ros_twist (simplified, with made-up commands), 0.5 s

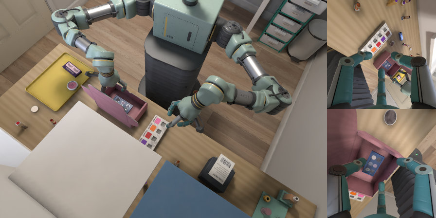R 439 -194 110, 1 0 -100, -98 17 -1, 79, tips 0 -48 147, 41 23 146, -41 24 147. L 512 142 232, 34 -37 -87, 87 -22 43, 50, tips 0 33 147, 28 -17 147, -28 -16 147. Base. Camera 807 165 1035, -37 -9 -92, -40 91 7

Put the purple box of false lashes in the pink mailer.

right_twist: {linear: {x: -0.044, y: -0.210, z: -0.001}, angular: {x: -0.01, y: 0.00, z: -0.05}}
right_gripper: {position: 0.080}
right_thumb: {thumb_x: 0.000, thumb_y: 0.000, thumb_z: 0.000}
right_index: {index_x: 0.000, index_y: 0.000, index_z: 0.000}
right_middle: {middle_x: 0.000, middle_y: 0.000, middle_z: 0.000}
left_twist: {linear: {x: 0.000, y: -0.002, z: 0.000}, angular: {x: 0.00, y: 0.00, z: 0.00}}
left_gripper: {position: 0.049}
left_thumb: {thumb_x: 0.000, thumb_y: 0.000, thumb_z: 0.000}
left_index: {index_x: 0.000, index_y: 0.000, index_z: 0.000}
left_middle: {middle_x: 0.000, middle_y: 0.000, middle_z: 0.000}
cmd_vel: {linear: {x: 0.000, y: 0.000}, angular: {z: 0.000}}
